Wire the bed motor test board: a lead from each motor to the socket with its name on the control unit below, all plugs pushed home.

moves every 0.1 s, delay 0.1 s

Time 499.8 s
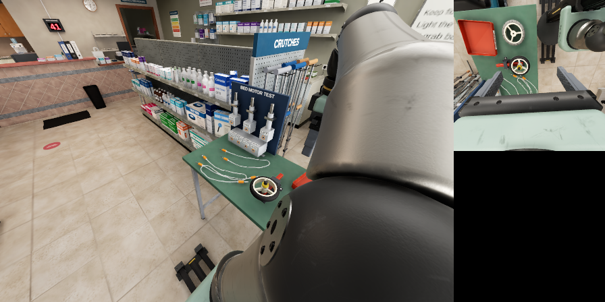C538 R558564331500600500430500429110e516529255

hold
B501500497
B504500490
B509500481
B513500471
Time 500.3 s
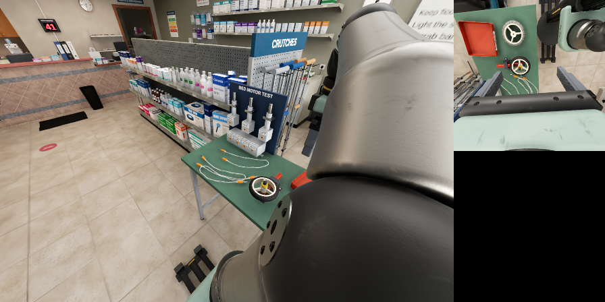C538 R558564331500600500430500429110e516529255

B517500461
B521501452
B525502445
B529503438
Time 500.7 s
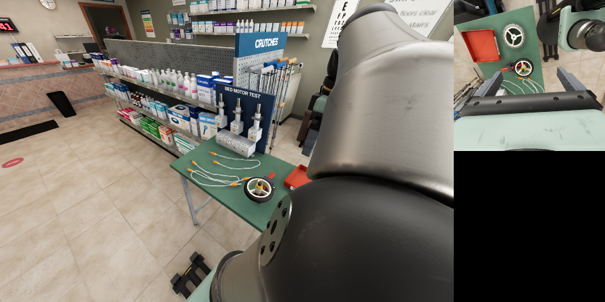C538 R558564331500600500430500429110e516529255

B531505432
B533507428
B535509425
B536512422
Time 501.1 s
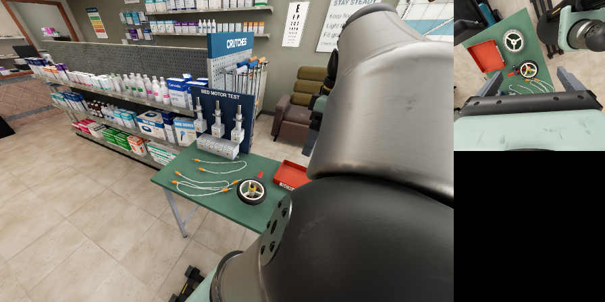C538 R558564331500600500430500429110e516529255

B535514421
B534516421
B532518422
B530519425
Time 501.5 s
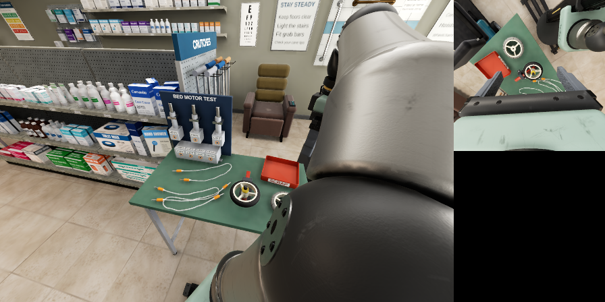C538 R558564331500600500430500429110e516529255

B527519429
B524519434
B520518440
B517517447
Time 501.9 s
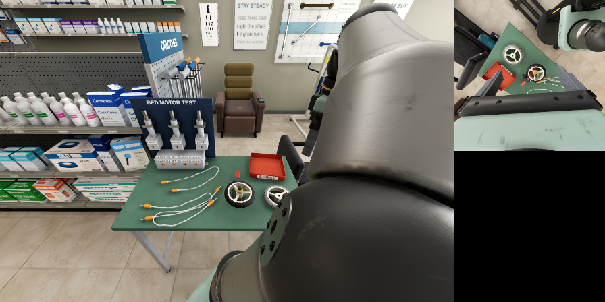C538 R558564331500600500430500429110e516529255

B514514455
B510512464
B507509473
B505506482
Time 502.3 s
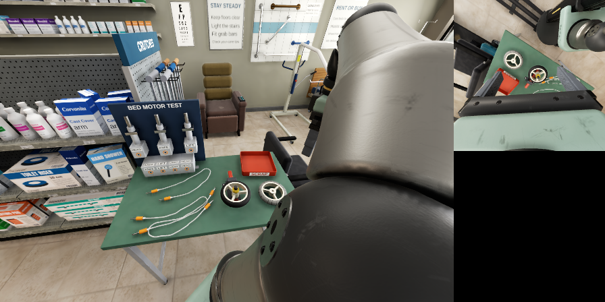C538 R558564331500600500430500429110e516529255

B502503492
hold
hold
hold
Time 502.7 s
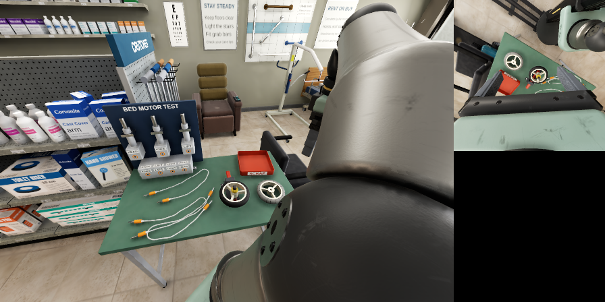C538 R558564331500600500430500429110e516529254

hold
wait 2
R499500501
R498501505499499499500
R495502510498498497500
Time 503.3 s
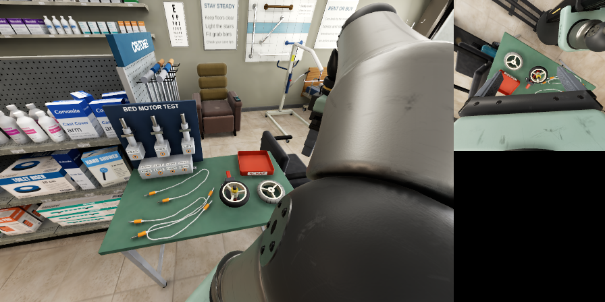C538 R557564332500600500430500429110e516529255

R492504516497498495500
R489507521496497493500
R485509527495496492500e490496522
R482512532495495491500e488496528
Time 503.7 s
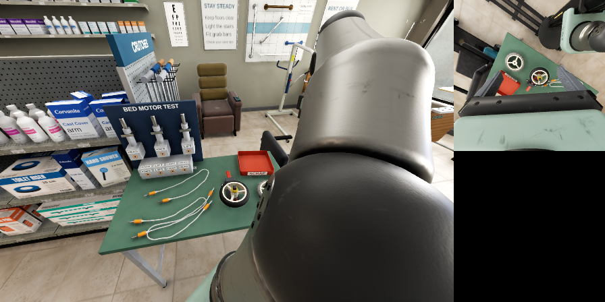C538 R553566340509599495433502426110e513528263

R479516537494493490500e489498531
R475521541494491489500e489499535
R471527544494490489500
R467533546493489489500
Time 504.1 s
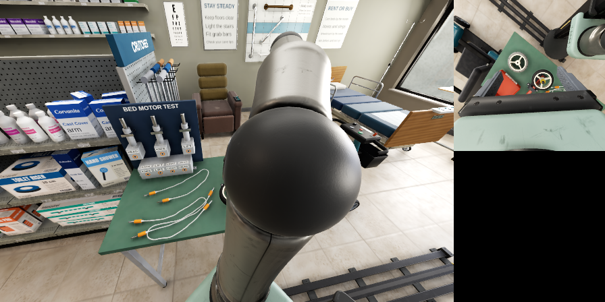C538 R543574356525596488442505418110e509527278

R464539547493487490500
R459546547494486491500e490508546
R455552544494485492500e492511547
R451558541494483495500e493514549
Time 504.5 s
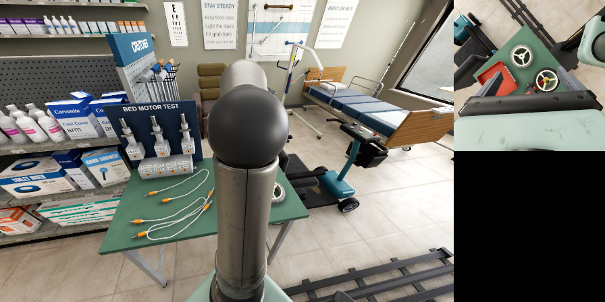C538 R526593377542589485460503408110e504531299

R445564536495482497500e493518548
R441568529495482500500e494521548
R437569522495481503500e496524547
R434569514496482506500e498527545
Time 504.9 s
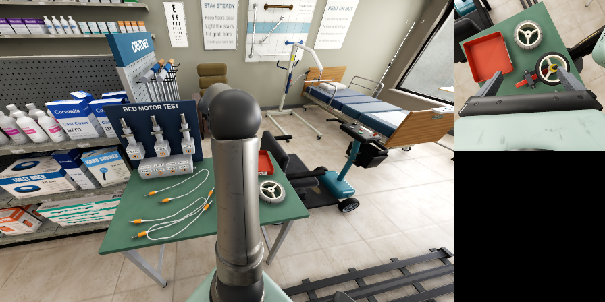C538 R501622392549586489487495401110e501540321

R431567505496483509500e500529543
R428563498496483512500e501531541
R426556491496485514500e503533538
R426548485497487516500e505534534
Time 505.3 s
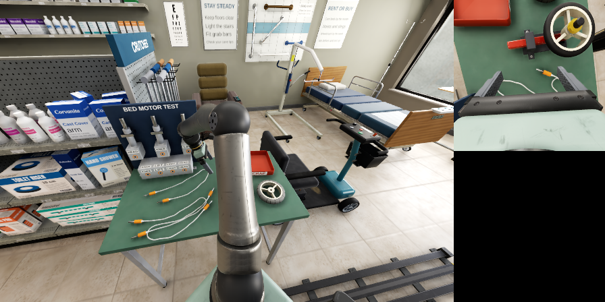C538 R470651393539592495514489402110e501554339

R427539481497489518500e507534531
R430529478496491520500e508534528
R433519477496493520500e509534525
R438510477496494520500e509533522
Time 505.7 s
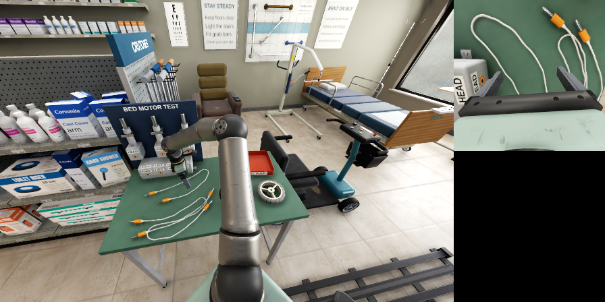C538 R439666384513599494533490406110e503570352

R444503478496496520500e509530518
R450496480496497519500e509529516
R457491484497498517500e509527514
R463488487497500515500e508524511
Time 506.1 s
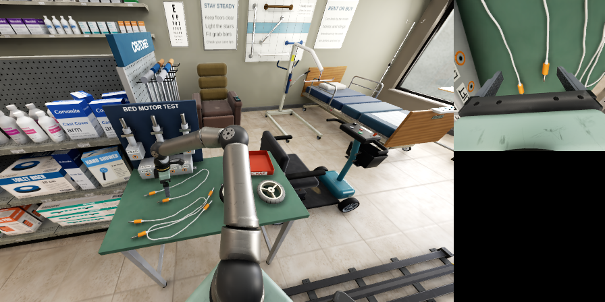C538 R415667375486598488541495409110e506582359

R470487489497500514500e507522509
R476488492498500512500e507518507
R482489494498501509500e505514505
R487491496498501506500e503510503
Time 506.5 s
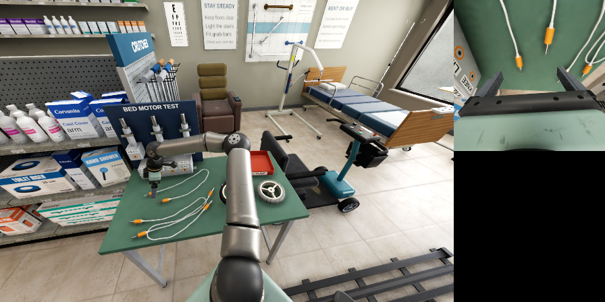C538 R402661370468593485541499409110e508590363

R493495498499500504500e502506502
R497498499
hold
hold
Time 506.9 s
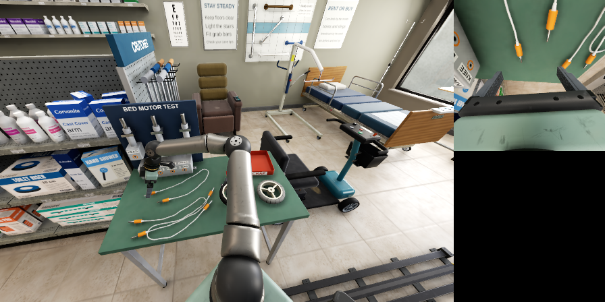C538 R399659369463591484541500409110e509592363

R500505503500500500460
R499510505500500500460
R498516508500500500460
R498521509500500500460
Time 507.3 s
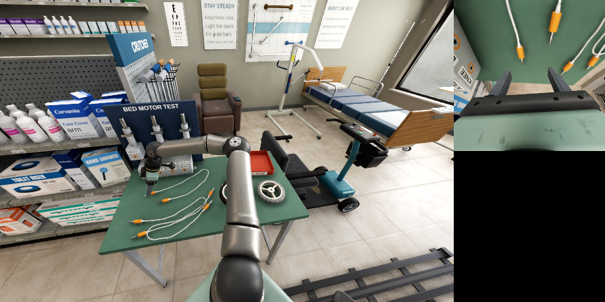C538 R399663372463591484541500409064e508594364

R498525510
R498526511e497519505
R499524507
R500520503
